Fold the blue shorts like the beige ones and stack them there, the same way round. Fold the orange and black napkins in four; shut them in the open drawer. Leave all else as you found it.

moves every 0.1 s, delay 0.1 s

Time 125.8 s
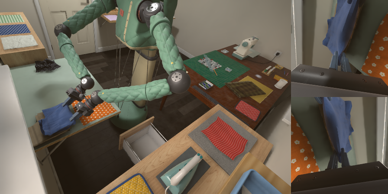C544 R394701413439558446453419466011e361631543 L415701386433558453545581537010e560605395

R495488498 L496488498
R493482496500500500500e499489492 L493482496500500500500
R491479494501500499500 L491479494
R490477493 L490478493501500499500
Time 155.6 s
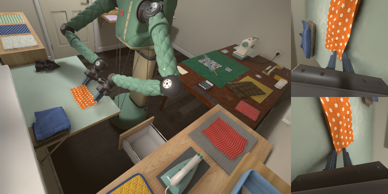C544 R404713485443570456445428457019e347649596 L437713443443569456554572543019e555618398

R505497505 L505497505
R510494509500500499500 L510494510500501499500
R513489511502499497500 L513490512502501497500
R512485510504499494500 L511485510504500494500
R508480508507500491500e494490499 L508480507506500491500
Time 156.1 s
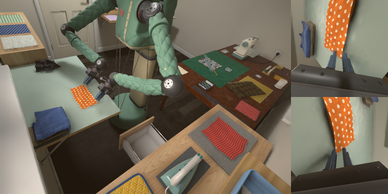C544 R407711488445571457444430456019e347650597 L440711446444571457556570544019e558617398

R506477506509500489500e491487498 L506477505508500488500
R503476503510500487500e491487498 L503476503510500487500
R501477503510500487500e492489499 L501477502510500486500
R498478501510500487500e492487499 L499478499510500486500
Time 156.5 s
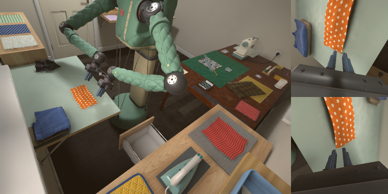C544 R410703490456583466435445449019e344645597 L443703448456583466566556551019e558609396

R495479500510500487500 L497479497510500487500
R491480498510500487500 L495480494510500487500
R488481498510500487500 L494481491510500487500
R488485497508500489500 L493484491508500489500
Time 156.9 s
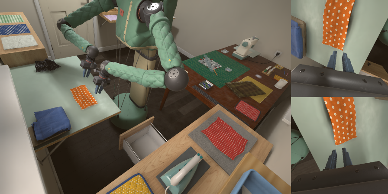C544 R408694490473594479426466442019e341640597 L442694446473594479574534557019e555601393

R491489497505500493500 L494489494506500492500e488489495
R496494499503500496500 L497494498
L500496500
hold
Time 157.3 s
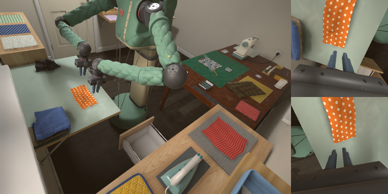C544 R404690488484598488423480439019e339637597 L439690443484598488578520560019e552596391

hold
hold
hold
hold
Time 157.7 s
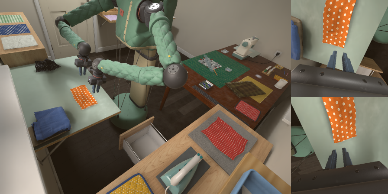C544 R404690488485598488423481439019e339637597 L439690443484598488578520560019e552596391

R500500501 L499500501
hold
hold
hold
R497496506499503500525 L497498503501496500525
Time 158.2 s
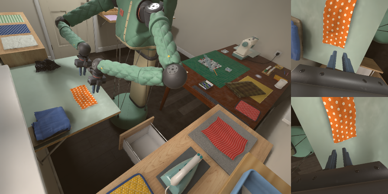C544 R404690488485598488423481439019e339637597 L439690443484598488578520560019e552596391

R492494512499505499500 L493498505501492500500
R486492517500507498500 L490499506502489499500
R482491519500509498500 L488500507502486499500
R481490520499510498500 L486500508503485499500
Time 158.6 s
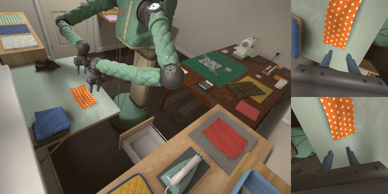C544 R401688492485598489419481444044e338636602 L437690444486598488572518567044e548598391

R481491520499510498500 L487500507503485500500
R481491519500509498500 L488501507503485500500
R480491520500510498500e495491523 L488501506502484500500
R479491519500510498500 L488502507502485499500
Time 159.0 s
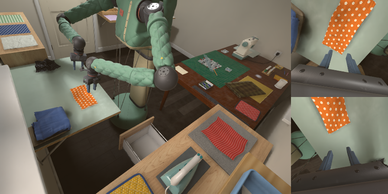C544 R392685500487599490412484456044e336635613 L431691446489599490555515582044e541601391

R478492519500510498500 L488502507503485499500
R478494518500509498500 L488502506503485500500e482507501
R477494519500509498500 L489502506503485500500
R478494519500510498500 L490502506502485499500
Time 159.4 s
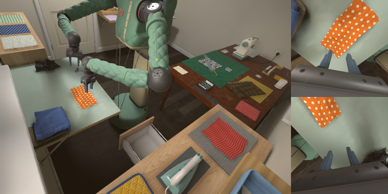C544 R383682507488599492406486469044e334631624 L426692449492599492535511593044e535605392

R478494518499510498500 L490502506502485499500
R477495518499509498500 L491503506503485500500
R475496518500509498500 L491504505503485500500
R476497517500510498500 L491504505503485500500
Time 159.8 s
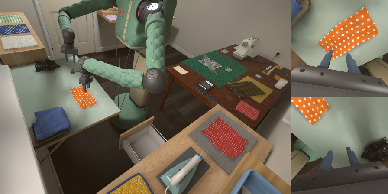C544 R373680514491599492402489483044e334628636 L421694451495600494514507599044e530608392

R476498516500510498500 L491503505502485500500
R475498516500510499500 L492504505502485499500
R475499517500512499500e501491518 L493505505502485499500e486508503
R474499516500513499500 L493506505501485499500
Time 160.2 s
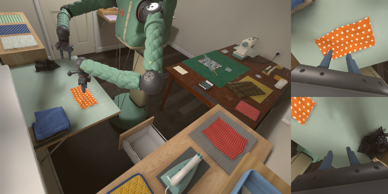C544 R363680520492600494400492497044e334625646 L417696452497600497492503600044e526612394

R473498516500513498500 L493506504500485500500
R472499515500513498500 L493508504501485500500
R472499514500512499500 L494508504501485500500
R470499514500513499500 L494509504501484499500
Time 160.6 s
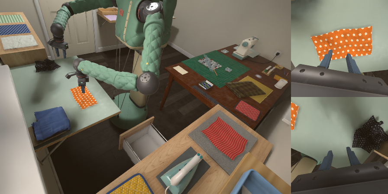C544 R351680527494600495401495516044e335622654 L414699454498600498470502595044e523616395

R470498513500513499500 L495510504501485499500
R468498513499513499500 L495511504501485499500
R471499512499512499500 L495510503501485500500
R475499511500510499500 L496508502501487500500
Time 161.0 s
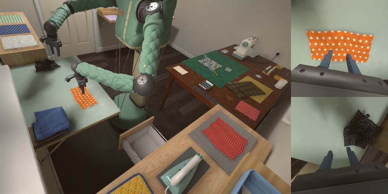C544 R338680532495600496406497534044e336619660 L411704455500600499450501587044e520621397

R483498508500507499500 L499506502500491500500e493505503
R492498504 L500503501
hold
hold
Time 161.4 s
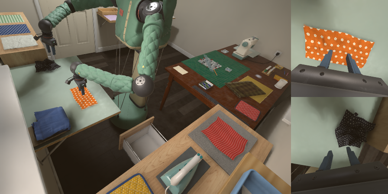C544 R329680535496600496410498544044e337618664 L410707456500600500438501579044e518623398

hold
R501499500
R501499500
R502498499 L502499499
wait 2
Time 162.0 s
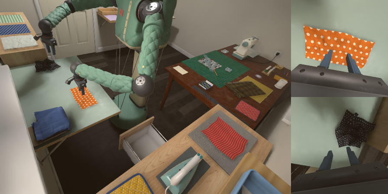C544 R330680535496600496410498544044e336618664 L410707456500600500438500579044e519623398

L502498500
hold
L501500500
L501507500
L501513499
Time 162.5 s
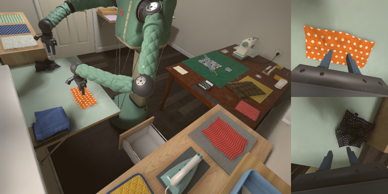C544 R330680535496600496410498544044e336618664 L410707456500600500438500579044e519623398

L501517498501500500500
L501516498
L501510499
L501503500
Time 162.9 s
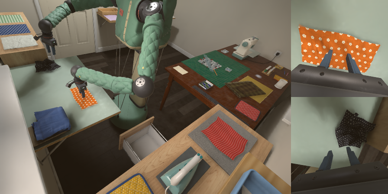C544 R330680535496600496410498544044e336618664 L410714455500600501438500579044e519626399

hold
hold
L501499501
L501501500
L501502500
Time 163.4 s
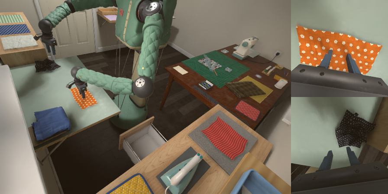C544 R330680535496600496410498544044e336618664 L410715455500600500438500579044e519627400

L501502500
L501502500
L502502500
L502502500
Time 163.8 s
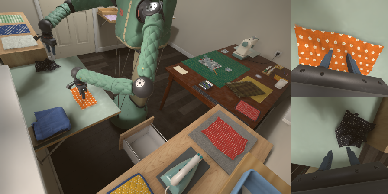C544 R330680535496600496410498544044e336618664 L410716455500600500438500579044e519627400

L501502500
L501502500
hold
hold
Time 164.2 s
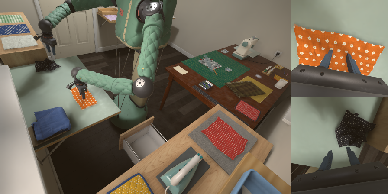C544 R330679535496600496410498544044e336618664 L410717455500600500438500579044e519628400

hold
L501502500500500500497
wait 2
L502502500500500500497
hold
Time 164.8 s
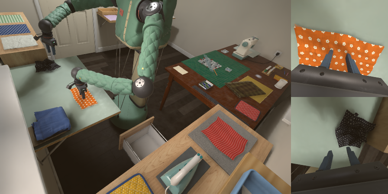C544 R330680535496600496410498544044e336618663 L410717455500600500438500579041e519628400

L502501500500500500497
hold
L502502500500500500497
hold
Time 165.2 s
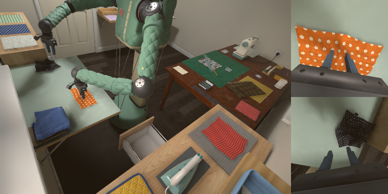C544 R330680535496600496410498544044e336618663 L410717455500600500439500579036e519628400

L502502500500500500497
hold
L502502500500500500497
hold
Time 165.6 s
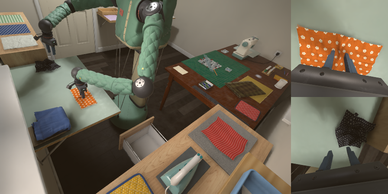C544 R330680535496600496410498544044e336618664 L410717455500600500439500579030e519628400

L502502500500499500497
hold
L502501500500500500497
hold
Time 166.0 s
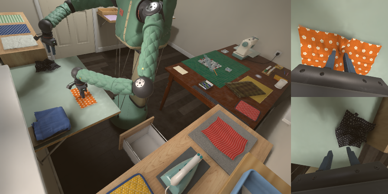C544 R330680535496600496410498544044e336618663 L410717455500600500438500578025e519628400

L502502500500500500497
hold
L502502500500500500497
hold
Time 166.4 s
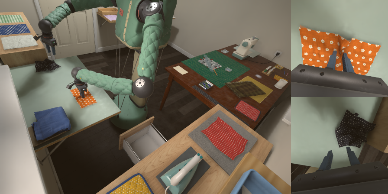C544 R330680535496600496410498544044e336618664 L410717455500600500438500579019e519628400

L501502500501500500497
hold
L502502500500500500497
hold
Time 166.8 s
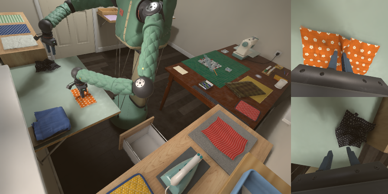C544 R330680535496600496410498544044e336618663 L410717455500600501438499579014e519628400

L502502500500500500497
hold
L502502500500500500497
hold
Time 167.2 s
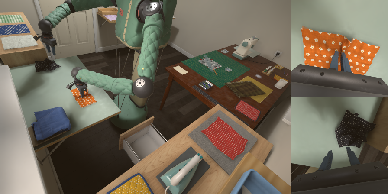C544 R330680535496600496410498544044e336618663 L410717455500600500438500579009e519628400

L502501500500500500497
hold
L502502500
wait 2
L502502500500500499508
hold
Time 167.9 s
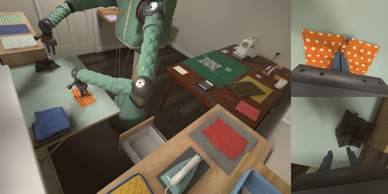C544 R330679535496600496410498544044e336618664 L410717455500600500438500579002e519628400

hold
hold
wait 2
L502497500500500500492
L502491500
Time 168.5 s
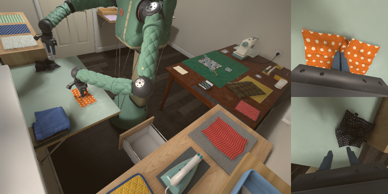C544 R330680535496600496410498544044e336618663 L410717455500600500439500579002e519628400

L501484500
L501480501500499501500
L501478501
L501478500
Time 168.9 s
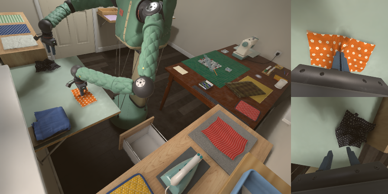C544 R330680535496600496410498544044e336618664 L410712455500600500438500579002e520626399

L501478500
L501479500
L501478500
L501478500e495490496
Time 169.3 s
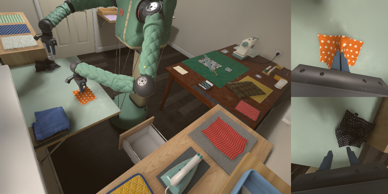C544 R330679535496600496410498544044e336618664 L410703455500600500438500578002e520623398

L501478500
L501479500
L501479500
L501479501
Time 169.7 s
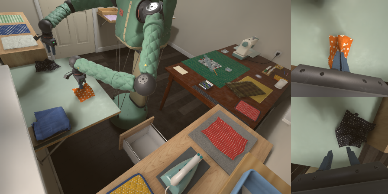C544 R330680535496600496410498544044e336618664 L410694455500600500438500578002e520619396

L501482501
L501487500
L501493500
hold
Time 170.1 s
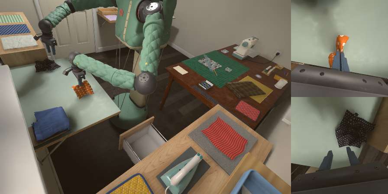C544 R330679535496600496410498544044e336618664 L410687455500600500438500578002e521616395

hold
hold
hold
hold
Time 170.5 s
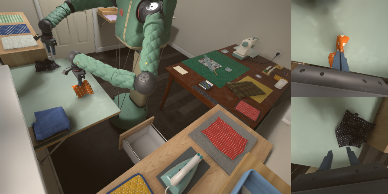C544 R330680535496600496410498544044e336618664 L410687455500600500438500578002e520616395

hold
hold
hold
hold
